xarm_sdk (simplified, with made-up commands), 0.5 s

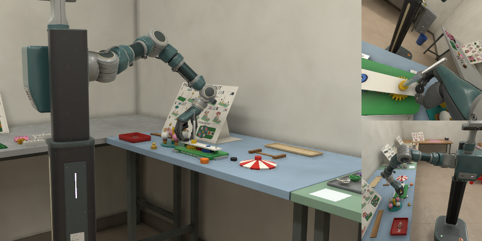R 155 -566 57, 1 -1 -100, 12 99 -1, 28, tips 15 27 124, 23 69 126, 6 70 125, -10 42 56, -22 42 51. Base. Camera -1556 306 424, 89 -44 -15, -44 -90 0
arm.set_servo_cartesian([155.2, -565.9, 56.6, -179.3, 0.4, 173.2])
arm.set_gripper_position(247)
arm.move_thumb(14.9, 26.7, 124.1)
arm.move_index(23.3, 69.0, 125.6)
arm.move_middle(5.8, 70.1, 125.3)
arm.move_ring(-10.1, 42.3, 56.1)
arm.move_little(-21.9, 42.0, 50.8)
base.move(0.0, 0.0, 0.0)

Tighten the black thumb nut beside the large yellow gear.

arm.set_servo_cartesian([157.9, -564.2, 57.0, -179.5, -0.3, 235.1])
arm.set_gripper_position(269)
arm.move_thumb(14.9, 24.7, 124.1)
arm.move_index(23.3, 70.3, 125.6)
arm.move_middle(5.8, 70.2, 125.5)
arm.move_ring(-10.0, 40.3, 62.2)
arm.move_little(-21.7, 40.1, 56.4)
